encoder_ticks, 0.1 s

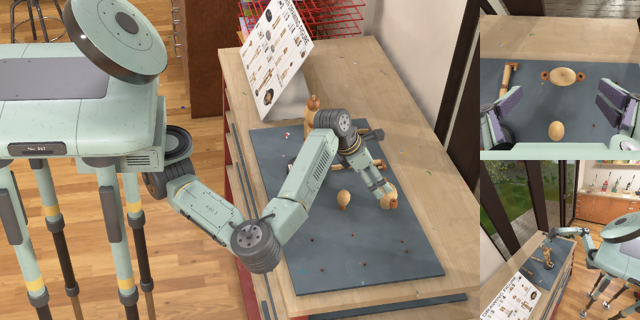R joints 60 95 -67 117 -101 85 48, 769 6 120, 56 9 -82, 15 -99 0, 120. Torso joints 619. Base. Camera 348 -1246 1293, 4 75 -66, 100 -5 1
2731,3127,1287,3379,895,3019,2596,120,619,0,0,2048

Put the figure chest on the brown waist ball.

2727,3110,1253,3374,850,2996,2608,120,619,0,0,2048
